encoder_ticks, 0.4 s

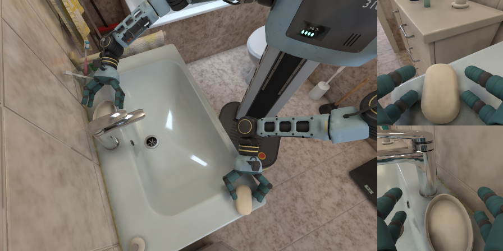R joints -42 58 30 69 -20 51 163, 406 -604 78, 92 28 -29, 29 -96 0, 98, tips 19 -57 131, 19 57 131, -19 57 131, -19 -57 131. L joints 75 -16 -130 70 -153 88 41, 529 -45 23, 88 25 -40, 27 -96 -1, 57, tips 19 37 119, 19 -37 119, -19 -37 119, -19 37 119. Torso joints 666. Camera 651 -191 651, -42 -15 -89, -35 94 1
1569,2705,2388,2832,1818,2624,3908,98,19,-57,131,19,57,131,-19,57,131,-19,-57,131,2900,1866,567,2841,302,3052,2520,57,19,37,119,19,-37,119,-19,-37,119,-19,37,119,666

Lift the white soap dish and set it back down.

1572,2706,2385,2830,1818,2624,3908,97,19,-57,131,19,57,130,-19,57,131,-19,-57,131,2894,1865,561,2830,296,3038,2520,57,19,37,119,19,-37,120,-19,-37,120,-19,37,120,665
